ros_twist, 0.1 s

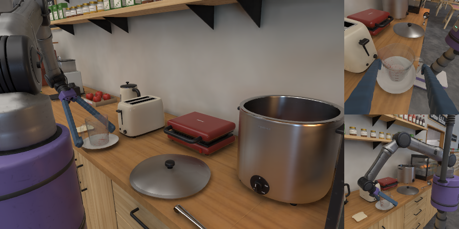R 430 486 56, 18 -69 -70, -97 -26 0, 190. Camera -54 -692 568, 62 72 -32, 75 -66 -4

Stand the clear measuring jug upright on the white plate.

twist: {linear: {x: -0.018, y: 0.065, z: 0.026}, angular: {x: 0.00, y: 0.00, z: 0.00}}
gripper: {position: 0.190}
